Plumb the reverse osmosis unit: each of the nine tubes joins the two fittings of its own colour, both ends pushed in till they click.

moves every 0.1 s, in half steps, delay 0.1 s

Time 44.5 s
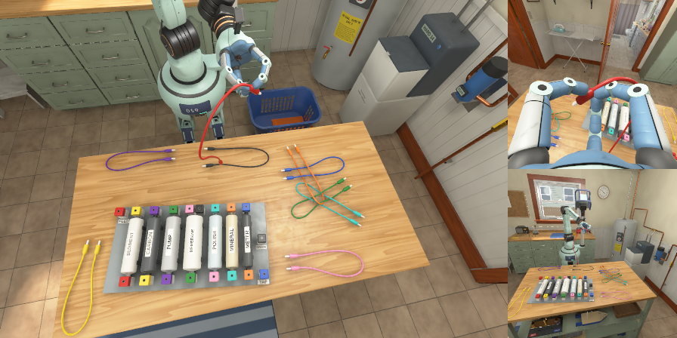C564 R496604347531522408411542481007t500485633i506507631m496510631e424566469

R374556492513548510500
R374556492514550511500
R374556492517552510500
R376554490520554510500
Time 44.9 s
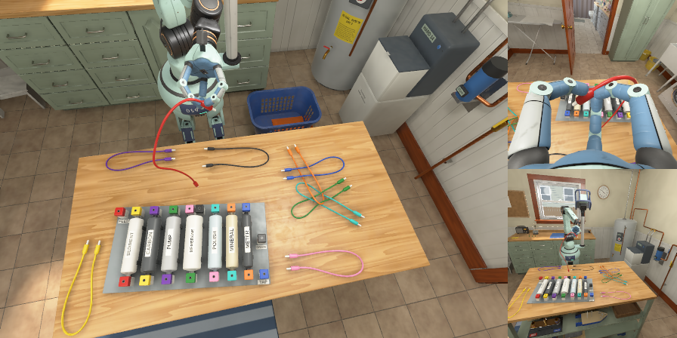C564 R468615345496531405408537516007t500485633i506507631m496510631e424567472

R374554489524556511500
R375554487526558512500
R374554486527560510500
R375554484528558509500
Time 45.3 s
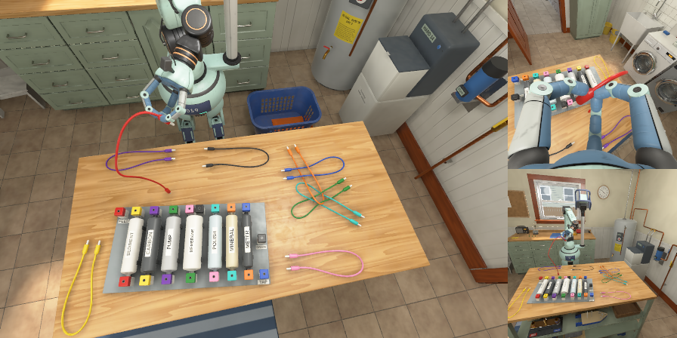C564 R435628342452546425425522562007t500485633i506507631m496510631e431566462

R377558484523544509500
R384564486516526512500
R390570484506508515500
R400580481500494517500
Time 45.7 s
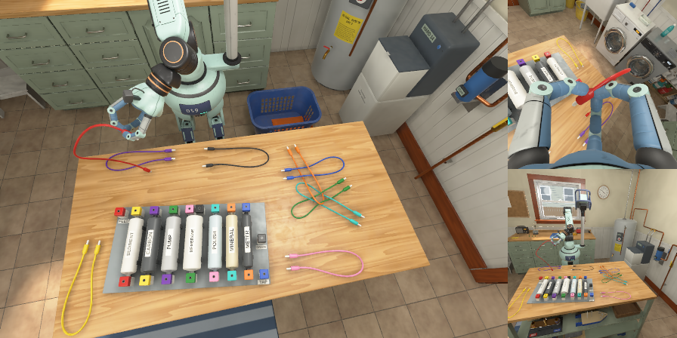C564 R412639340435550444439509579007t500485633i506507631m496510631e435568452

R412592475497488518500
R424598471497486518500
R436608465496486519500
R453608460496486519500
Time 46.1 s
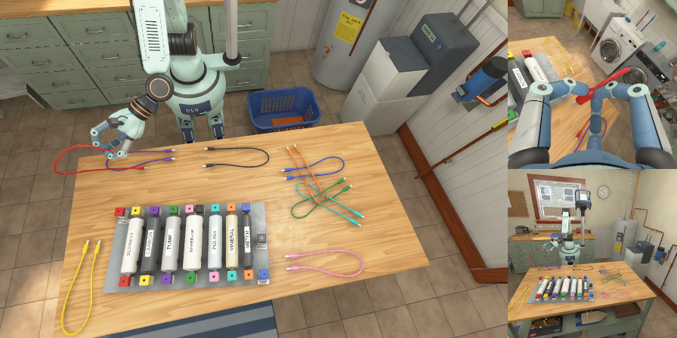C564 R392661333433538436431502573007t500485633i506507631m496510631e433573432

R470610453493490522500
R485606449491496526500
R498606446489498524500
R502602447489496524500
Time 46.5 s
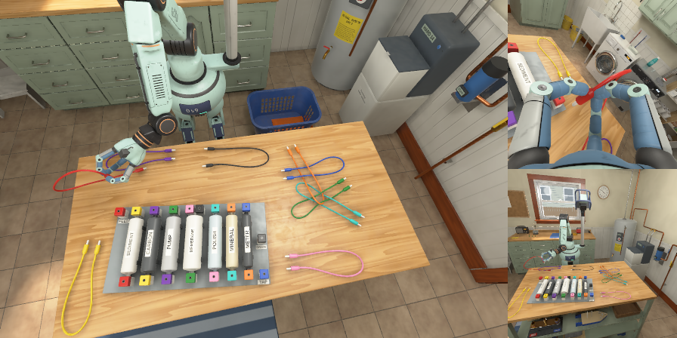C564 R388682322431523432429494570007t500485633i506507631m496510631e433591404

R496592452496496522500t500514491i488490488m509487489
R487580458504498518500t500516490i486489487m511487488
R477566463509500514500
R472558467510500510500
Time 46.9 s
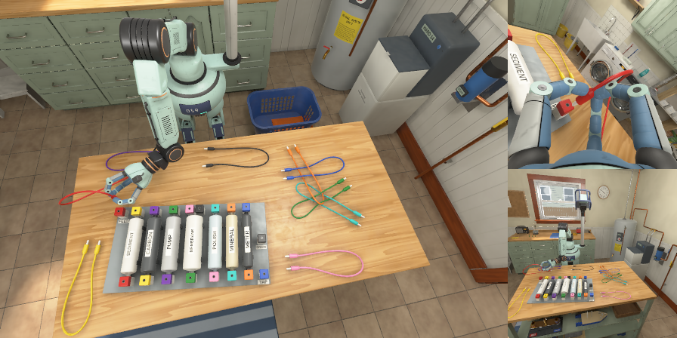C564 R386699312429513431430484569007t500486633i506507632m495510631e432610388

R476544475510498507500m511486487
R484528485506498505500
R490516493t500514491i488489488m510487489
R495508496502500501500t500512493i491491491m507489492
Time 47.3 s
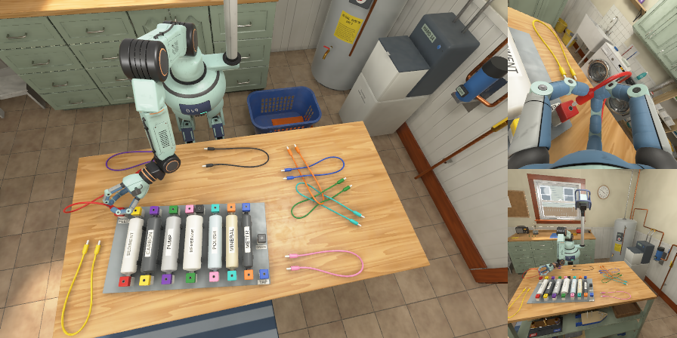C564 R382707308429513431430478568007t500486633i506507632m495510631e429617384

hold
hold
hold
hold
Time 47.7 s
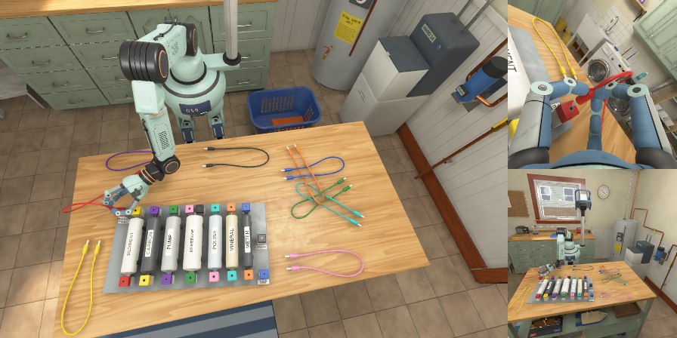C564 R381707308428514431430477568007t500485633i506507632m495510631e429618384

hold
hold
hold
hold
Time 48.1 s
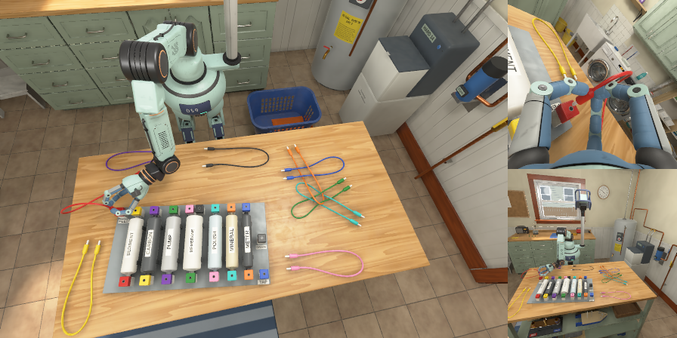C564 R381707308428514431430477568007t500485633i506507632m495510631e429618384

hold
hold
hold
hold
